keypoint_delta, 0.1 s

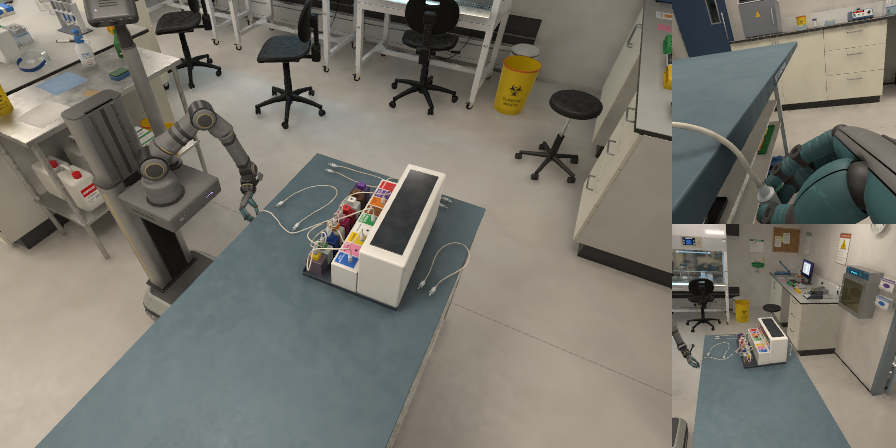R -335 1177 1158, 59 59 -55, -68 0 -73, 8, tips 13 29 104, 21 49 105, 6 49 105. Base. Camera 1977, -1 72 69, 100 1 0

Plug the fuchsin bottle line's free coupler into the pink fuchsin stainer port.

R499453508536466525551477534t502514495i498492497m499494497 B500500500
